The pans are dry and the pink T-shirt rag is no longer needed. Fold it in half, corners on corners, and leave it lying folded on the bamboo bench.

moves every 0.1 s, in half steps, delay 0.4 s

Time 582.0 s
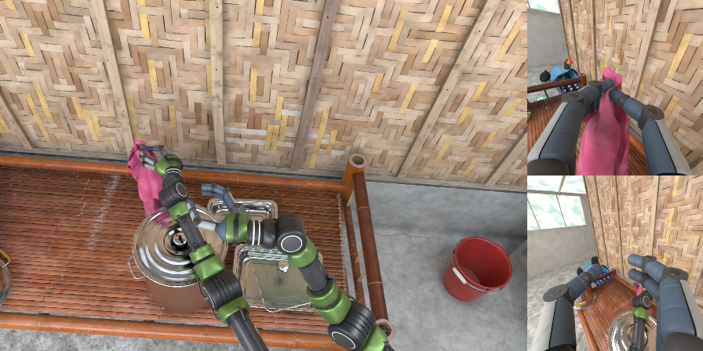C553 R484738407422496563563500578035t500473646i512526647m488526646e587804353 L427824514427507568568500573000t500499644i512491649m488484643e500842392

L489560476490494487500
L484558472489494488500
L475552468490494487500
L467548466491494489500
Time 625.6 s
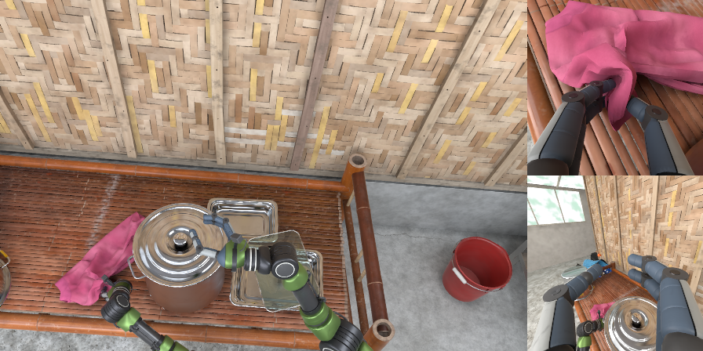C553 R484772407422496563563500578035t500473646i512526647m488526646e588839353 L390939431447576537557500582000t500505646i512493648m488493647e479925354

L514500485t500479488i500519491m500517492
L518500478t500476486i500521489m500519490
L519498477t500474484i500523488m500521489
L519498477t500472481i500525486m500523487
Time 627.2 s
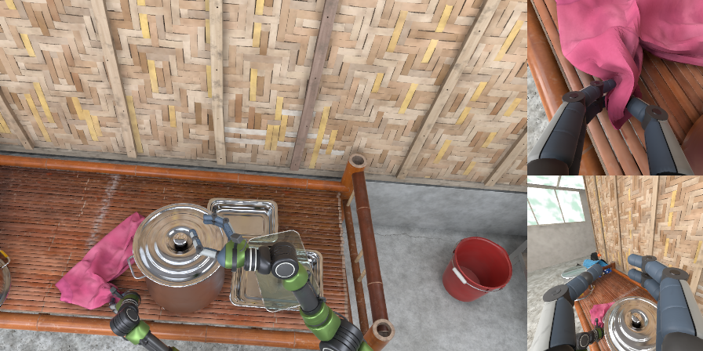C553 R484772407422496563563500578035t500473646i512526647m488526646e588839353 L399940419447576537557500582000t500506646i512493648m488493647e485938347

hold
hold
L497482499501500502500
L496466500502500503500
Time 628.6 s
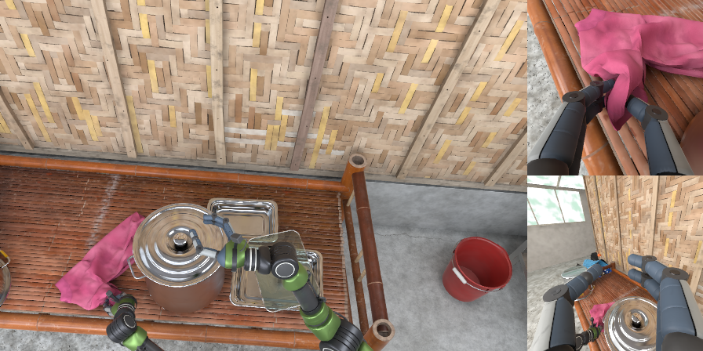C553 R484772407422496563563500578035t500473646i512526647m488526646e588839353 L393931414441568543559500581000t500506646i512493648m488493647e482937343

hold
hold
hold
L518498508
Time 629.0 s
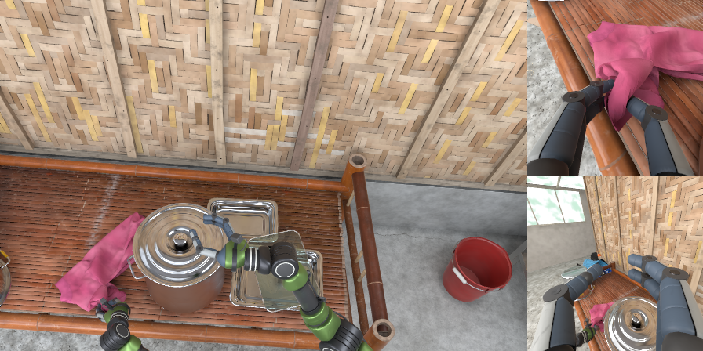C553 R484772407422496563563500578035t500473646i512526647m488526646e588839353 L389930410439564546560500580000t500506646i512493648m488493647e481937340

L535498517
L547502526500498500500
L546504532
L537508536
L528514541500498500500
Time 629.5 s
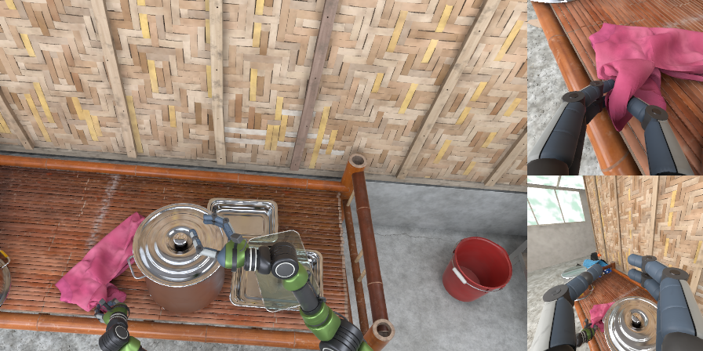C553 R484772407422496563563500578035t500473646i512526647m488526646e588839353 L390930410439564546560500580000t500506646i512493648m488493647e482938341

L511522540
L498530533
L493524520
hold
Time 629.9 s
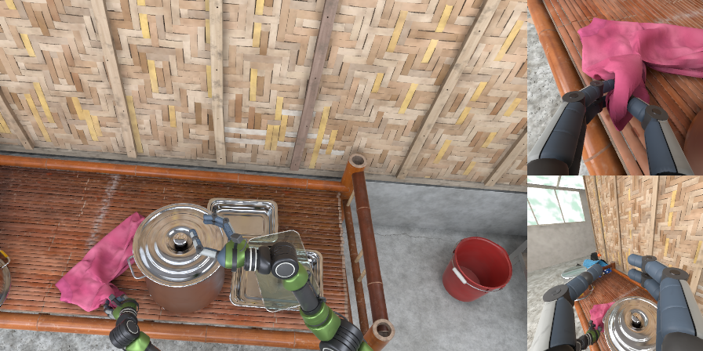C553 R485772407422496563563500578035t500473646i512526647m488526646e588839353 L397932416438564545559500581000t500506646i512493648m488493647e487941344

hold
hold
hold
Lt500486493i500513494m500511495
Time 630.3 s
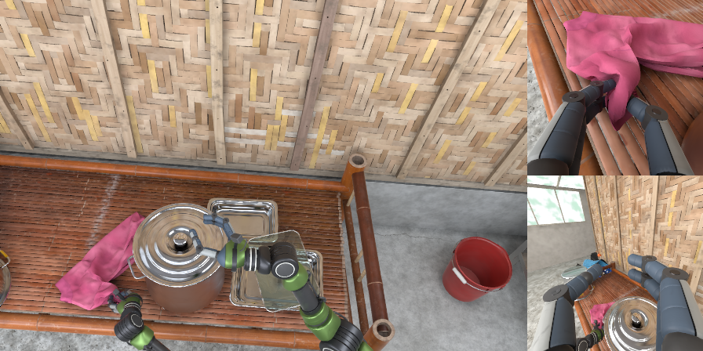C553 R484773407422496563563500578035t500473646i512526647m488526646e588839353 L397936421438565544558500581000t500506646i512493648m488493647e488941345

Lt500500497i500500497m500499498
Lt500521500i500480499m500480500
Lt500527501i500476500m500474500
Lt500530500i500474500m500474500
Lt500518499i500483499m500483499
hold
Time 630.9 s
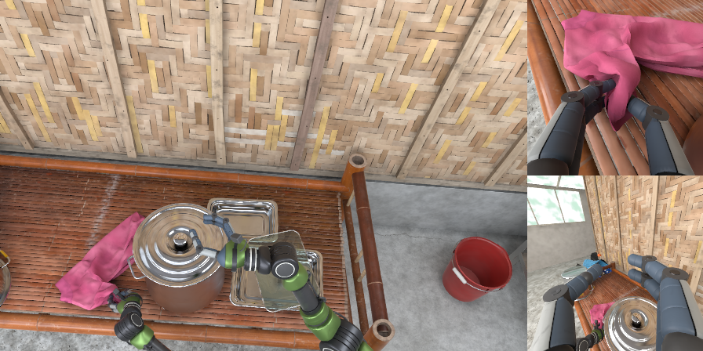C553 R485772407422496563563500578035t500473646i512526647m488526646e588839353 L397937422438564545558500581004t500510645i512489646m488489646e488941345

Li500496500
Lm500499500
hold
hold
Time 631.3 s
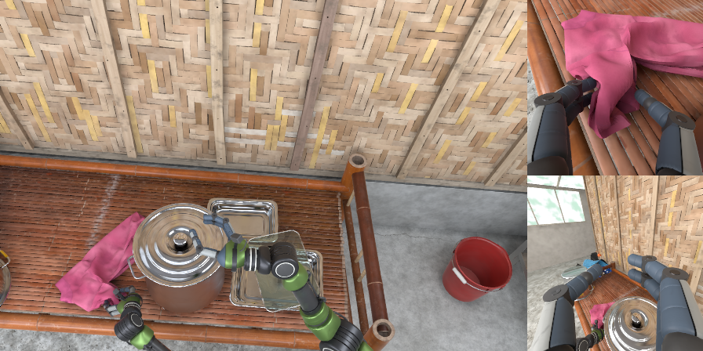C553 R485772407422496563563500578035t500473646i512526647m488526646e588839353 L397937422438564545558500581059t500539645i512463646m488463646e488941345

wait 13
L497476490t500506500i500494500m500494500
L492454482t500512500i500487500m500487500
L492434474501502502500
L495430475503506501500m500493500
L500430475503512501500
L501430477502518503500i500499500
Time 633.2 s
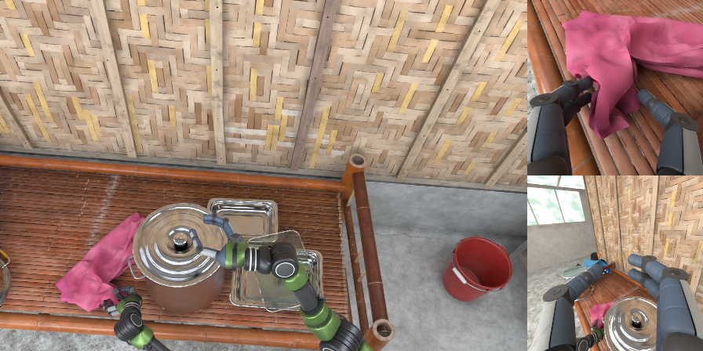C553 R484773407422496563563500578035t500473646i512526647m488526646e588839353 L396934420438564545558500581071t500545645i512457647m488457647e486940345

L502434476503522505500
L501440474503524505500
L503448468505524504500
L503452461505524504500
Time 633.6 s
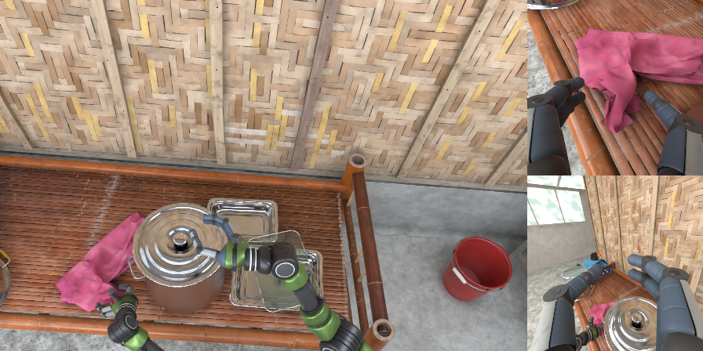C553 R484772407422496563563500578035t500473646i512526647m488526646e588839353 L396922416440563549563500577084t500551645i512450647m488450647e482936344

L506460458506524503500
L506464455506524503500
L507472452506524503500
L509476451505524504500
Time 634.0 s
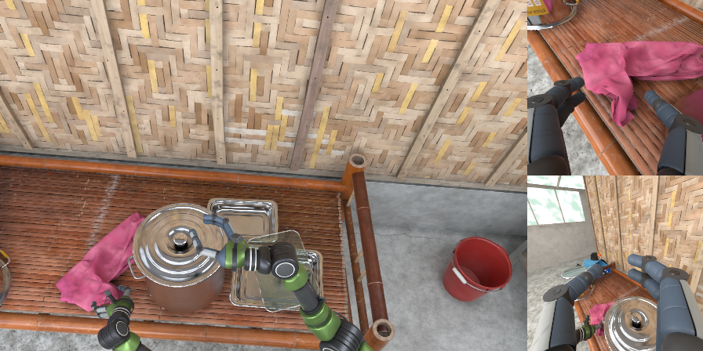C553 R484772407422496563563500578035t500473646i512526647m488526646e588839353 L397912411447560560575500566084t500551645i512450647m488450647e477931341

L509482451505522504500
L509486456505520504500
L505492469
L503496485503506501500
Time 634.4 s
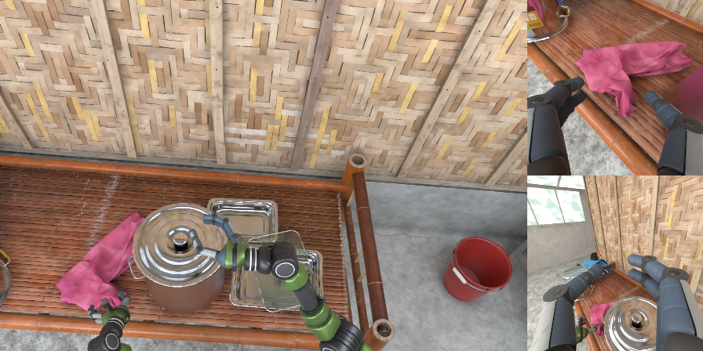C553 R484772407422496563563500578035t500473646i512526647m488526646e588839353 L398907403455557569584500555084t500551645i512450647m488450647e473929335

hold
hold
hold
L502498503500496500500t500494500i500505500m500505500
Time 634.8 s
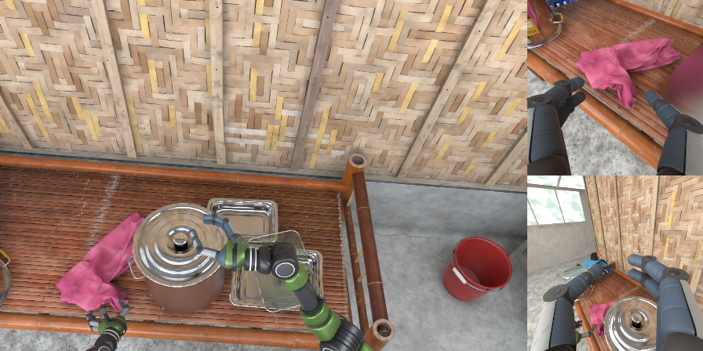C553 R484772407422496563563500578035t500473646i512526647m488526646e588839353 L399906398459555573587500549084t500551645i512450647m488450647e472929332

L502498508497494499500
L502500512496492498500t500494500i500505500m500505500
L502500512496490498500t500494500i500505500m500505500
L502502512496490498500t500494500i500505500m500505500
L502502512496490498500t500495500i500505500m500505500
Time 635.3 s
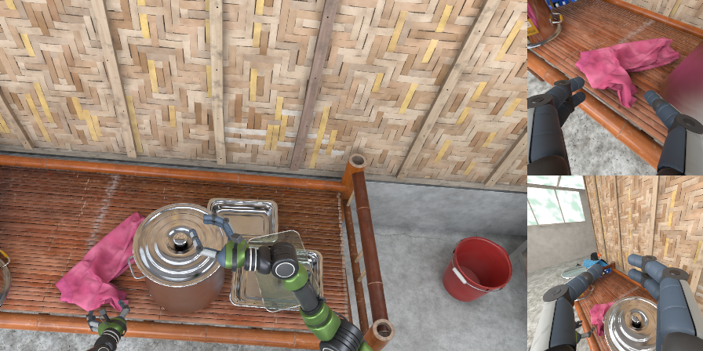C553 R484772407422496563563500578035t500473646i512526647m488526646e588839353 L399906399458555572586500550077t500547645i512453647m488453647e472929332

L501504513496490498500t500495500i500505500m500505500
L502504512496490498500t500495500i500505500m500505500
L501504511496490498500t500495500i500505500m500505500
L501504511496490498500t500495500i500505500m500505500
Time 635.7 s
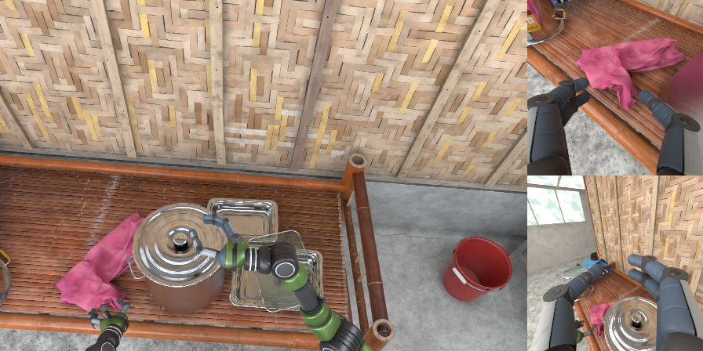C553 R484772407422496563563500578035t500473646i512526647m488526646e588839353 L399907401455557569584500555066t500541645i512457647m488458647e473929334

L501506511496490498500t500495500i500505500m500505500
L502506512495490496500t500495500i500505500m500505500
L502506512495490496500t500495500i500505500m500505500
L502506512496490498500t500495500i500505500m500505500
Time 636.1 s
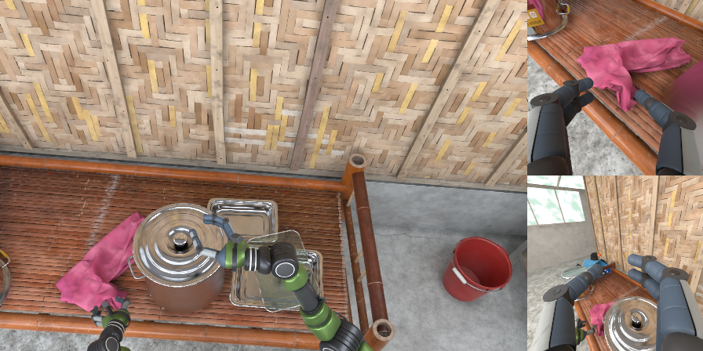C553 R484772407422496563563500578035t500473646i512526647m488526646e588839353 L399908403452559565580500559055t500536645i512463647m488463647e474930336

L501506511496490498500t500496500i500505500m500505500
L502508512496490498500t500495500i500505500m500505500
L501506511495490496500t500496500i500505500m500505500
L501508511495490496500t500496500i500505500m500505500
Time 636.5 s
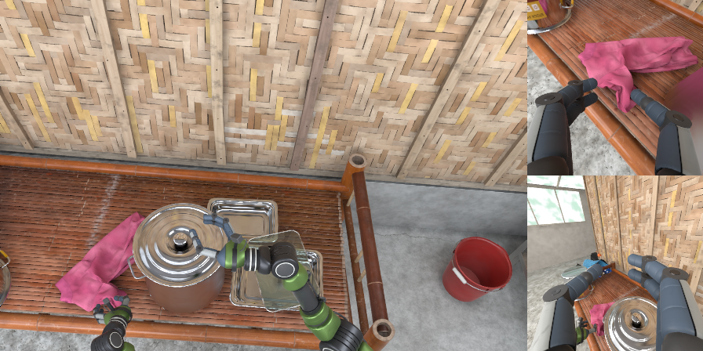C553 R484772407422496563563500578035t500473646i512526647m488526646e588839353 L399910405450562560577500564043t500530645i512469647m488469647e475930338

L501506511495490496500t500496500i500505500m500505500
L501508511495490496500t500496500i500505500m500505500
L503508510495490496500t500496500i500505500m500505500
L503508510495490496500t500496500i500505500m500505500
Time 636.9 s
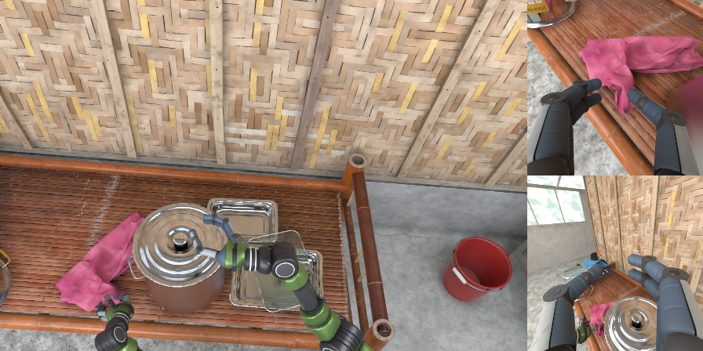C553 R484772407422496563563500578035t500473646i512526647m488526646e588839353 L399912408448565555572500569031t500524645i512475647m488476647e476931340

L503508510495492496500t500496500i500505500m500505500
L501510511497492495500t500496500i500505500m500505500
L501512511497492495500t500496500i500505500m500505500
L501512511497490495500t500496500i500505500m500505500
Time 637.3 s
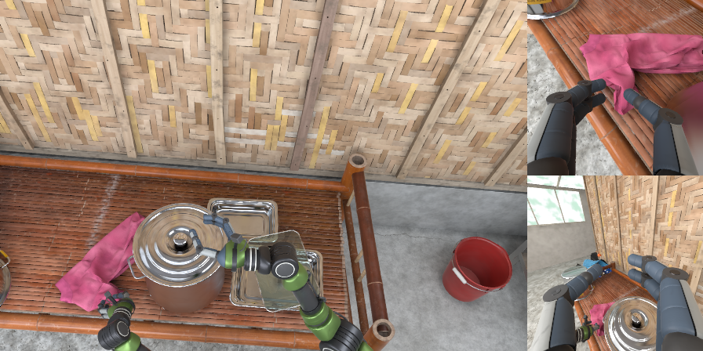C553 R484772407422496563563500578035t500473646i512526647m488526646e588839353 L399913409446568550568500573022t500519645i512480647m488481647e477931343

L502514508495490496500t500496500i500506500m500505500
L502514508495490496500t500496500i500506500m500505500
L502516508495490496500t500496501i500506500m500505500
L501516511497492495500t500496501i500506500m500506500
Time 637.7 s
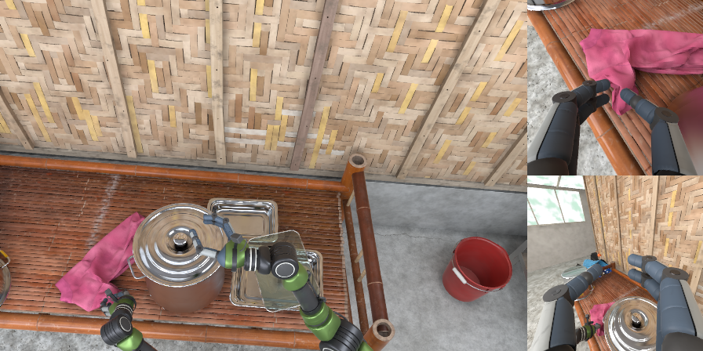C553 R484772407422496563563500578035t500473646i512526647m488526646e588839353 L399916411446571546565500576011t500515645i512486647m488487647e478931344

L502520508498494497500t500495500
L502526503t500495498i500504498m500504498
L502532503t500488494i500509496m500509496
L503532505t500481490i500515493m500515493
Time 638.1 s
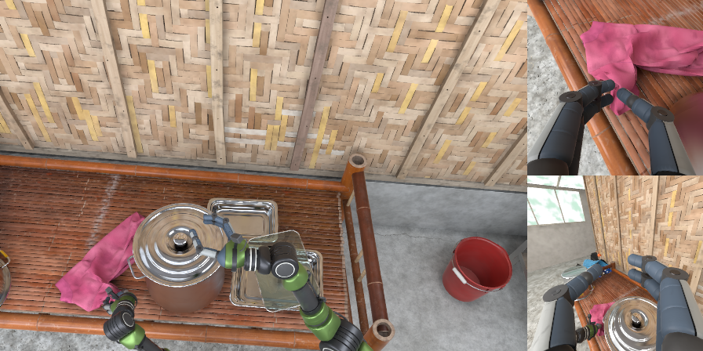C553 R484772407422496563563500578035t500473646i512526647m488526646e588839353 L399919413446573541560500580000t500510646i512493647m488492647e479931346

L502532508t500484492i500513494m500513494
L503532510t500493496i500506497m500506497
L504532511t500500501i500501500m500501500
L505530513t500496498i500504498m500504498
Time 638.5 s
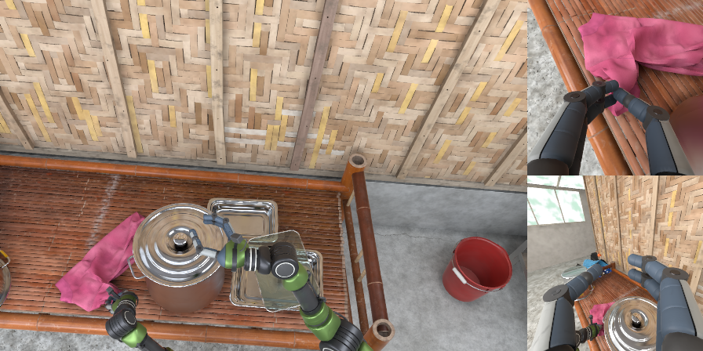C553 R484772407422496563563500578035t500473646i512526647m488526646e588839353 L399924414446574539558500581000t500504644i512497646m488497646e481934346

L504528516t500485492i500513494m500512494
L503528517t500475483i500521488m500520488
L503528517i500521488
L504528516m500519489
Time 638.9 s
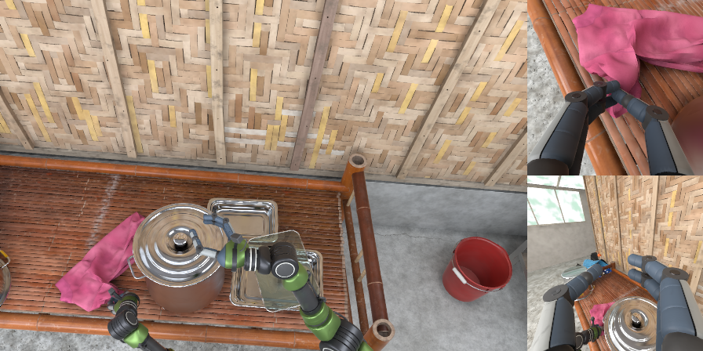C553 R485772407422496563563500578035t500473646i512526647m488526646e588839353 L400930416446574539558500581000t500505645i512497646m488497646e483936346

L507528517t500479486
L506528515i500518489
L506518510
hold
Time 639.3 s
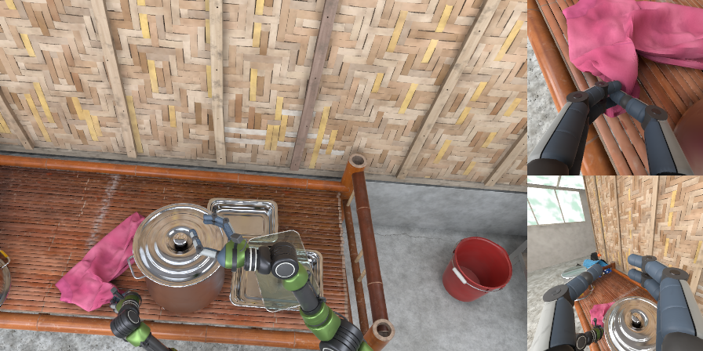C553 R485772407422496563563500578035t500473646i512526647m488526646e588839353 L400935419446574539558500581000t500501642i512500645m488500645e485938347

hold
hold
L506500494
L514500488
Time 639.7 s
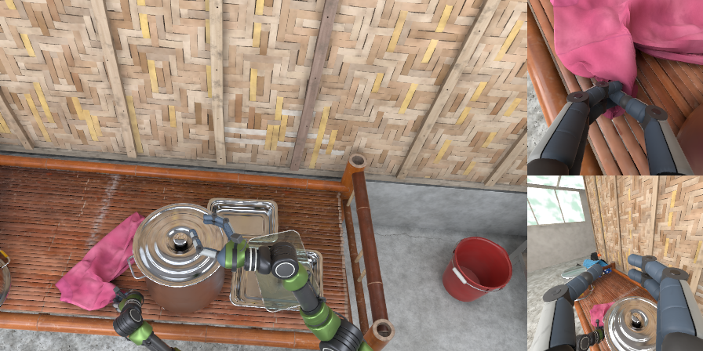C553 R485772407422496563563500578035t500473646i512526647m488526646e588839353 L401940422446574539558500581000t500500642i512501645m488500644e486939347

L519498485
L521498484
L519498485
L518498483
L520498482
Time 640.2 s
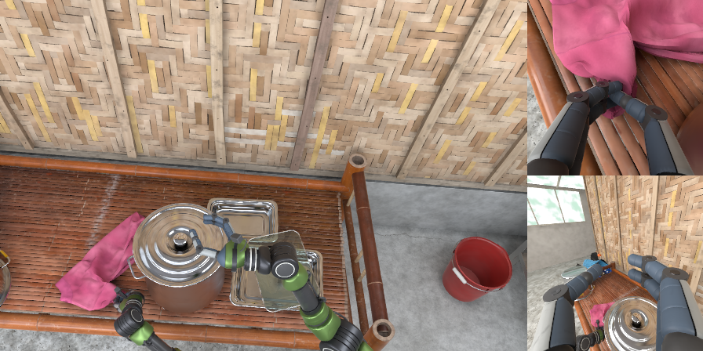C553 R485772407422496563563500578035t500473646i512526647m488526646e588839353 L402940420446574539558500581000t500500642i512501645m488500644e487941347

L519498485
L515498489
hold
L502498496
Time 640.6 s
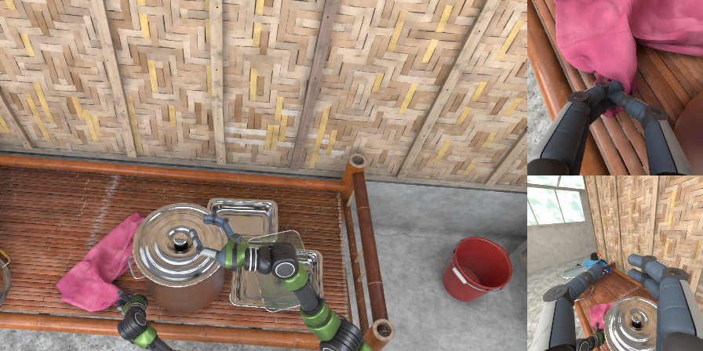C553 R484772407422496563563500578035t500473646i512526647m488526646e588839353 L406940418446574539558500581000t500500642i512501645m488500644e489943345

hold
hold
hold
L502494499
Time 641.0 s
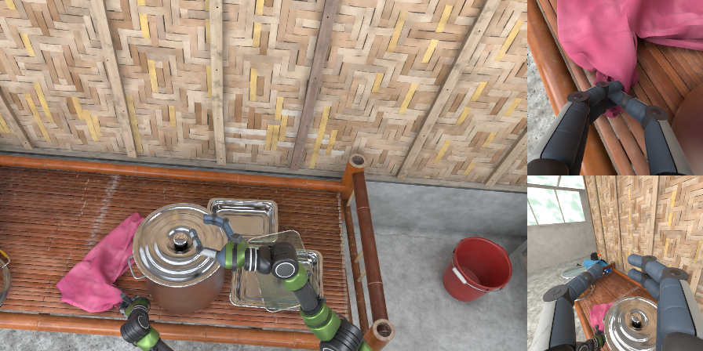C553 R485772407422496563563500578035t500473646i512526647m488526646e588839353 L407940416446574539558500581000t500500642i512501645m488500644e490945344

L502476499t500485490i500512492m500511493
L502456499t500507500i500490500m500490500
L500440500t500528503i500473502m500472502
L500434496501502502500t500533504i500468502m500466502
L496436489502506503500t500531503i500474502m500471502
L493440479506510506500i500482500
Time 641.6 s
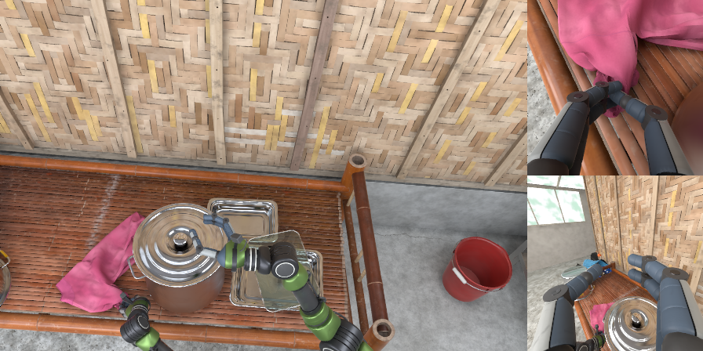C553 R484772407422496563563500578035t500473646i512526647m488526646e588839353 L407937416446574539558500581000t500502642i512499644m488498644e489943345

L490448474507514508500
L488456470509516508500
L487460468508518509500
L487464468509518511500
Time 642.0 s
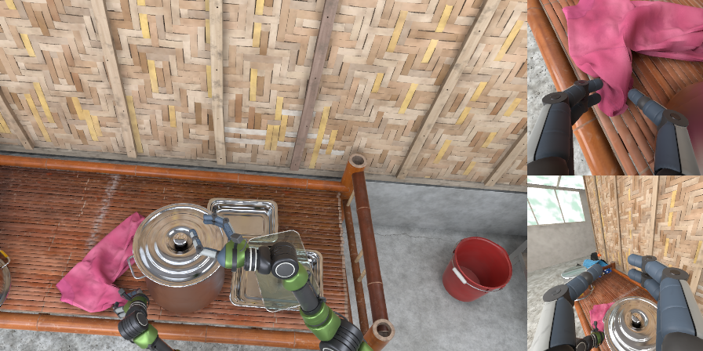C553 R485772407422496563563500578035t500473646i512526647m488526646e588839353 L407926415446573542561500579053t500537646i512467647m488465647e485939346

L488466467509518511500
L488466467509518508500
L488464470509518508500
L488464470508518507500
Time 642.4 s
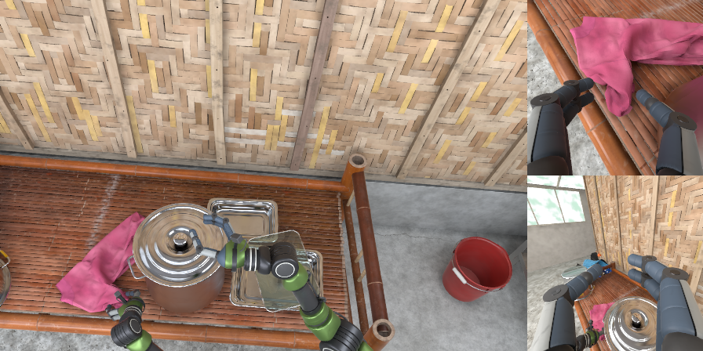C553 R484772407422496563563500578035t500473646i512526647m488526646e588839353 L404919410446568550568500573060t500539646i512462646m488462647e482937342

L489466472508518507500
L489470472508520507500
L488470475508520507500
L488472475507520505500
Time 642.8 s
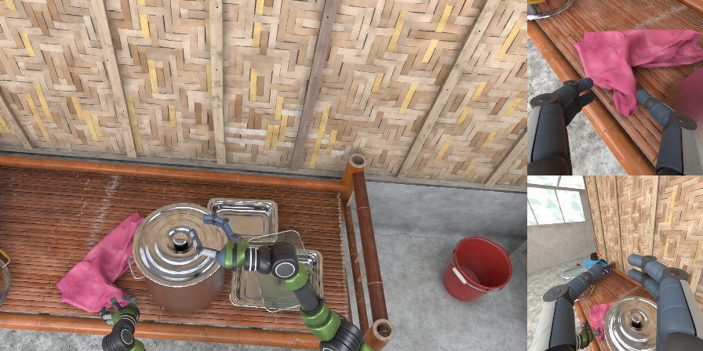C553 R484772407422496563563500578035t500473646i512526647m488526646e588839353 L402914406448563558575500566060t500539646i512462646m488462647e478935338

L489474476507518505500
L490478478506518503500
L494486485
hold
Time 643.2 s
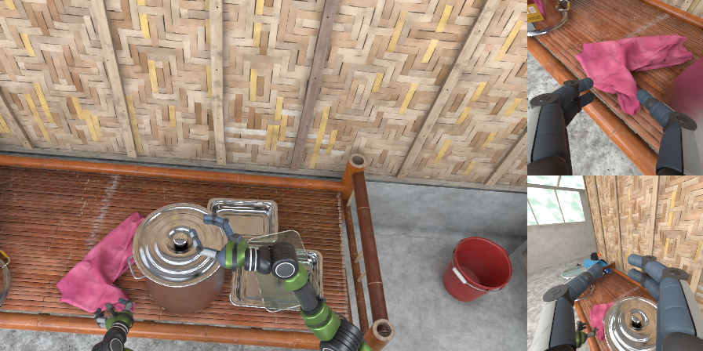C553 R484772407422496563563500578035t500473646i512526647m488526646e588839353 L400909401454557568583500556060t500539646i512462646m488462647e474932334

L501496497501502502500
hold
hold
L502504508497496502500t500504500i500496500m500495500
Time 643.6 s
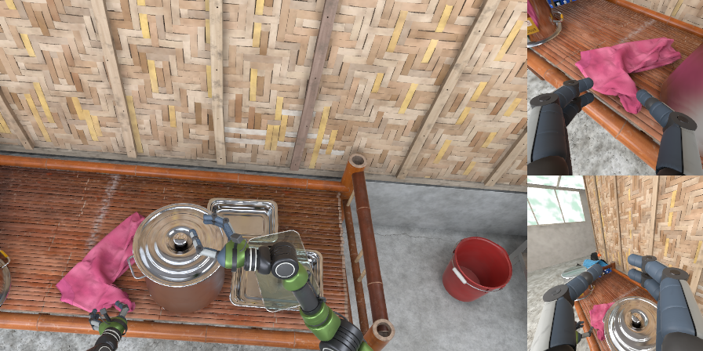C553 R484772407422496563563500578035t500473646i512526647m488526646e588839353 L399906398459555573587500549060t500539646i512462646m488462647e472929332

L504510519490494503500t500512500i500487500m500487500
L506516527487492505500t500519500i500481500m500481500
L504518528485490506500
L504520528488490507500
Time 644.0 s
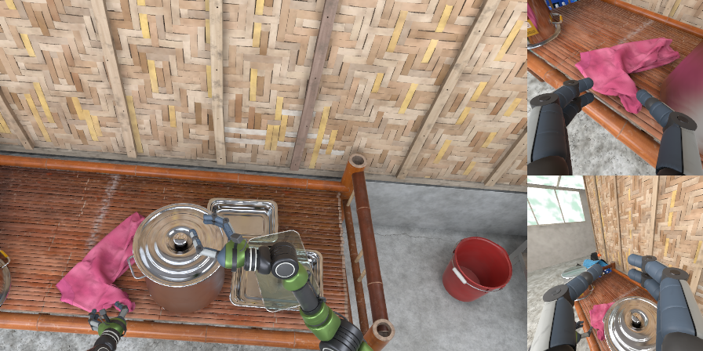C553 R484772407422496563563500578035t500473646i512526647m488526646e588839353 L399906398459554573587500549060t500539646i512462646m488462647e472929332

L504520528488490507500
L503520526487490505500
L503520526487488505500m500499500
L503522526487488505500
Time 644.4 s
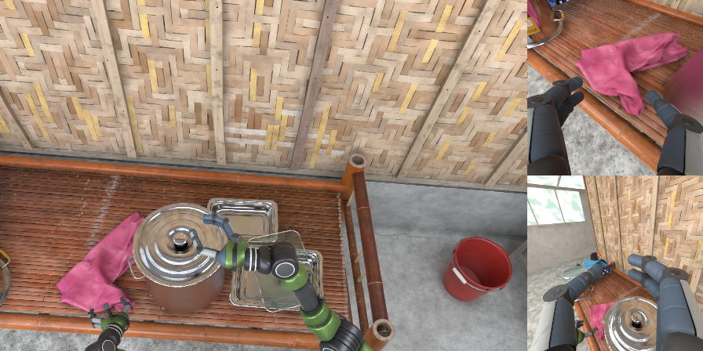C553 R485772407422496563563500578035t500473646i512526647m488526646e588839353 L399909403454558567585506553096t500557646i512444647m488444647e474930336

L505524525487488505500
L505524525487488505500
L505524525489488504500
L504526523489488504500
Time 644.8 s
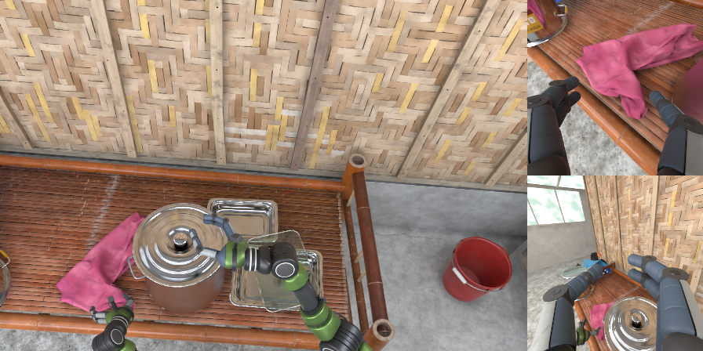C553 R484772407422496563563500578035t500473646i512526647m488526646e588839353 L399913407448562559581514557099t500559646i512443647m488442647e476931340

L502528524489488504500
L503528521488488502500
L501528522488486502500
L503528521489486501500
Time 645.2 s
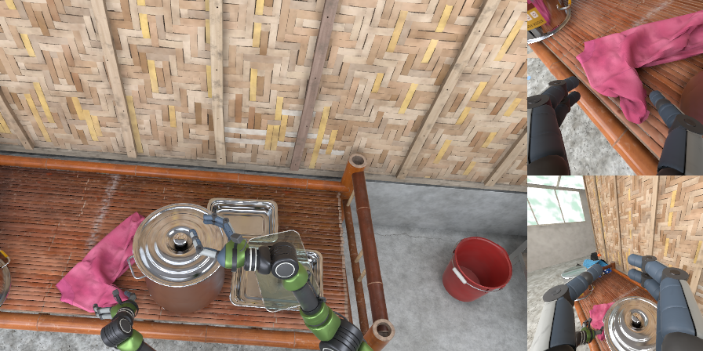C553 R485772407422496563563500578035t500473646i512526647m488526646e588839353 L399918412442564550576520562099t500559646i512443647m488442647e479933344

L503528521490488503500
L503520514
L501508506497496502500
hold
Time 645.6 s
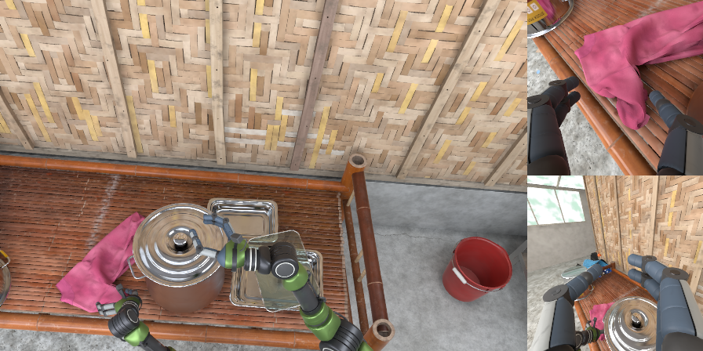C553 R485772407422496563563500578035t500473646i512526647m488526646e588839353 L399924416437567540570527566099t500559646i512443647m488442647e482934348

hold
hold
L502506499
L499516498
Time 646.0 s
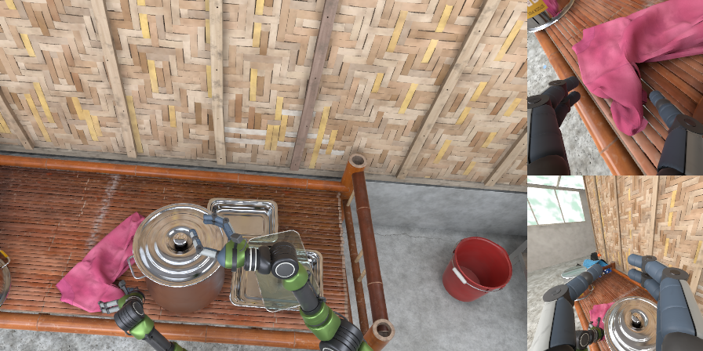C553 R484772407422496563563500578035t500473646i512526647m488526646e588839353 L400927418435567536568529568099t500559646i512443647m488442647e484934350

L499524498
L496524498
L496524498
L495522496
L495522491
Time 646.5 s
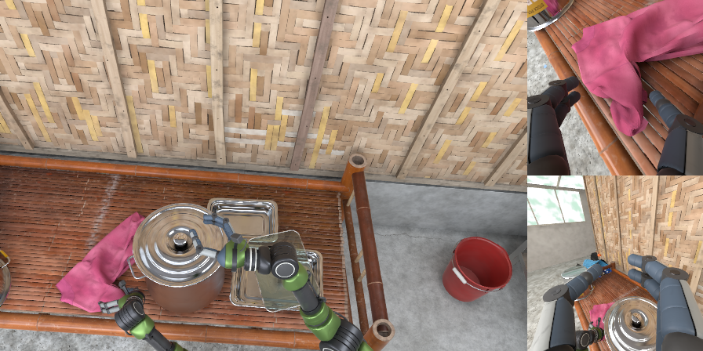C553 R485772407422496563563500578035t500473646i512526647m488526646e588839353 L399929418435568535568529568099t500559646i512443647m488442647e484935350

L494520490
L492520486
L492518486
L494512490
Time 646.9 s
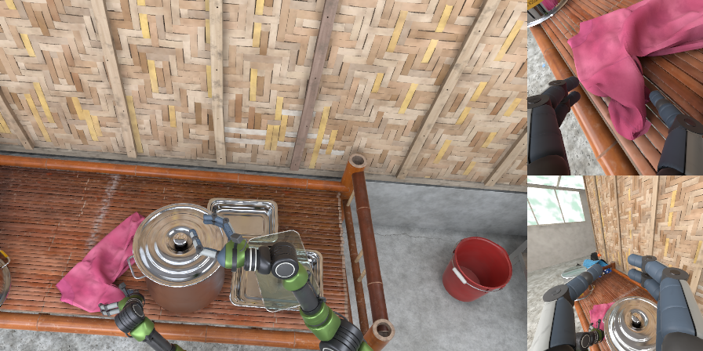C553 R484772407422496563563500578035t500473646i512526647m488526646e588839353 L399934418435568535568529568099t500559646i512443647m488442647e485937349

hold
hold
L502498499
hold
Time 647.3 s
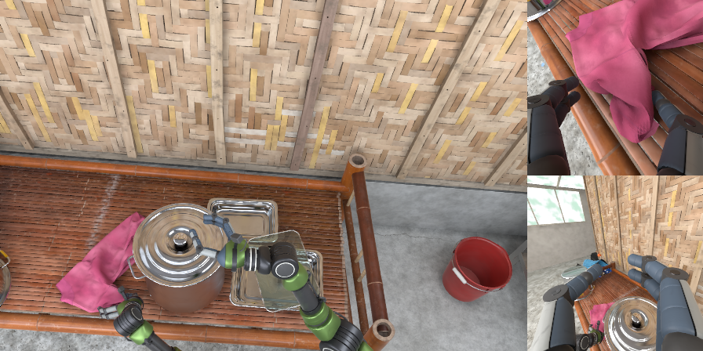C553 R484772407422496563563500578035t500473646i512526647m488526646e588839353 L397938415435568535568529568099t500559646i512443647m488442647e486939347

Lt500496500i500504500m500504500
L507494505501498497500t500490500i500505500m500510500
L514490508501498493500t500495500i500505500m500504500
L520488511502498492500t500495500i500505500m500504500
L521488509503500489500t500499500i500501500m500500499
L523492503503498489500t500491500i500506501m500507500
